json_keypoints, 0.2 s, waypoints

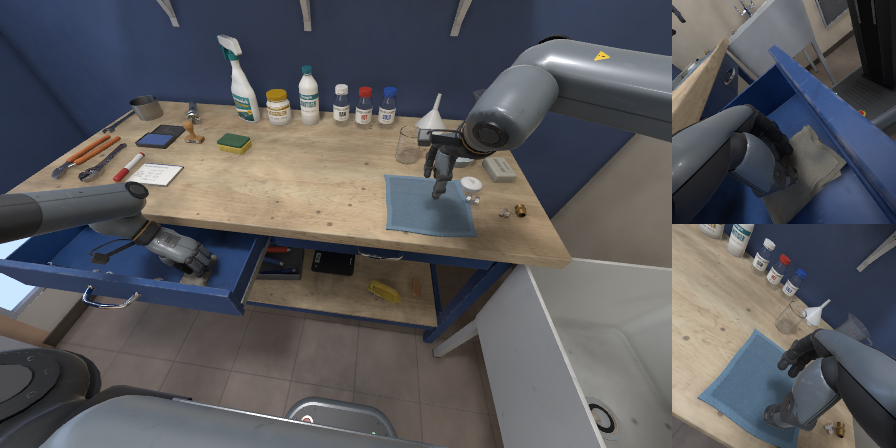R 559 -139 293, 0 -1 -100, 100 1 0, 50, tips 17 13 124, 26 79 125, 6 80 125, -16 80 121. L 412 443 35, 0 -1 -100, -3 100 -1, 16, tips 17 -32 123, 25 -64 125, 6 -65 124, -14 -62 121. Camera 127 11 627, 65 9 -76, 14 -99 0
{"right": {"points": [558.9, -138.4, 413.1, 523.8, -139.4, 293.2, 593.3, -138.9, 293.0], "thumb": [16.6, 13.3, 123.8], "index": [26.5, 79.2, 124.7], "middle": [5.6, 79.5, 124.5], "ring": [-15.6, 80.1, 121.1]}, "left": {"points": [412.4, 444.9, 154.7, 411.9, 461.4, 34.4, 412.9, 425.1, 34.9], "thumb": [17.1, -31.9, 122.9], "index": [25.0, -63.9, 124.7], "middle": [5.6, -65.4, 124.4], "ring": [-13.9, -61.9, 121.0]}}

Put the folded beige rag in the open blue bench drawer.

{"right": {"points": [558.9, -138.2, 413.1, 523.8, -139.2, 293.2, 593.4, -138.6, 293.0], "thumb": [16.2, 13.6, 123.6], "index": [26.9, 79.3, 124.7], "ring": [-15.9, 80.4, 121.1]}, "left": {"points": [412.0, 443.9, 149.7, 411.4, 462.2, 29.4, 412.5, 422.0, 30.0], "thumb": [17.0, -29.1, 123.7], "index": [25.0, -64.8, 125.0], "middle": [5.6, -65.9, 124.9], "ring": [-13.9, -65.2, 121.0]}}
